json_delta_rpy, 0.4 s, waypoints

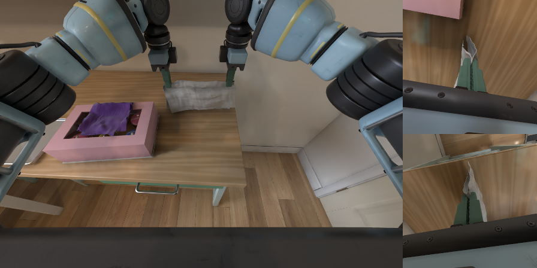R 650 -100 134, 4 1 -100, -100 0 -4, 2. L 649 120 131, 2 -1 -100, 100 1 2, 2. Base. Head 0 52. Camera 203 0 402, 62 0 -79, 0 -100 0

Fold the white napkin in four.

{"right": {"position": {"x": -24.9, "y": -0.3, "z": -22.1}, "rotation": {"roll": 0.0, "pitch": -4.8, "yaw": 0.0}, "grip": 0.01}, "left": {"position": {"x": -24.3, "y": 0.9, "z": -22.1}, "rotation": {"roll": 0.0, "pitch": -5.3, "yaw": 0.5}, "grip": 0.01}, "head": {"pan": -0.1, "tilt": 0.0}}
